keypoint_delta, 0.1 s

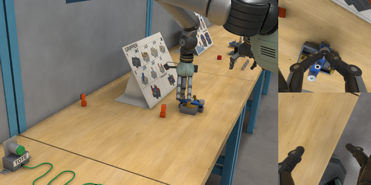R 535 474 1574, -1 92 39, 100 0 3, 89, tips 0 -54 146, 23 103 129, 0 53 147, -23 102 129. L 216 542 1372, -2 100 1, 9 -1 100, 2, tips 0 9 145, 23 -103 129, 0 -10 146, -23 -103 129. Base. Camera 619, 1 37 93, 100 -4 0

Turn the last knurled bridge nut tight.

R500500500496501500505501501t500500500i500499500m500500500r500500500 L500507501522500508481499487t500511503i500500500m500494502r500500500 B500500500
